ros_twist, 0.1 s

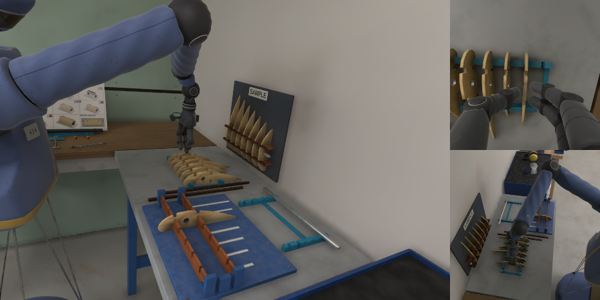R 665 240 87, -1 5 -100, -16 99 5, 16, tips 0 -20 176, 15 18 178, -15 18 178. Base. Camera 439 -945 497, 32 89 -32, 95 -30 11

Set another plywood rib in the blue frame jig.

twist: {linear: {x: -0.005, y: 0.007, z: -0.034}, angular: {x: -0.03, y: -0.01, z: 0.00}}
gripper: {position: 0.016}
thumb: {thumb_x: 0.000, thumb_y: 0.000, thumb_z: 0.000}
index: {index_x: 0.000, index_y: 0.000, index_z: 0.000}
middle: {middle_x: 0.000, middle_y: 0.000, middle_z: 0.000}
cmd_vel: {linear: {x: 0.000, y: 0.000}, angular: {z: 0.00}}
